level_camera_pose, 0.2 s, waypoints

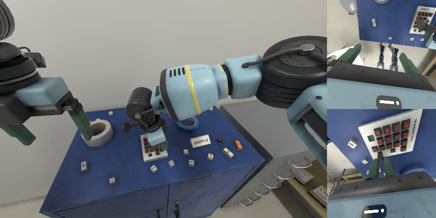R -2 387 277, 28 96 8, -25 -1 97, 15. L -224 203 167, 0 100 0, 99 0 11, 110. Base. Camera 434, 0 62 79, 100 0 0
R500597319528596508475499597015 L444551292500600500599500511110 B500500500

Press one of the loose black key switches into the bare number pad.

R500598319528596508475499597013
